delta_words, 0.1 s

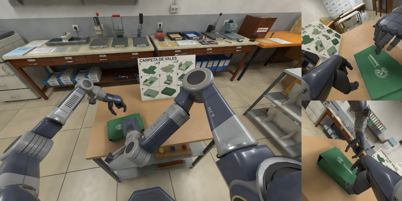R -109 524 307, -1 91 41, -45 -37 81, 26, tips 15 18 124, 16 74 125, 6 44 73, -10 40 65, -21 39 59. L -190 525 430, 13 98 -16, -92 6 -38, 25, tips 15 -19 124, 15 -75 125, 6 -44 74, -10 -40 66, -22 -39 60. Base. Camera 588, 0 70 71, 100 0 0

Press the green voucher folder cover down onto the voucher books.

R right 15 up 9 away 7 tipnear 1 ccw 8 tipleft 4 close 1t500503500i500496500m500500501r500500501l500500501 L left 14 up 7 near 13 tipaway 5 ccw 3 tipright 3 open 1t500500500i500500500m500500500r500500500l500500500 B500500500
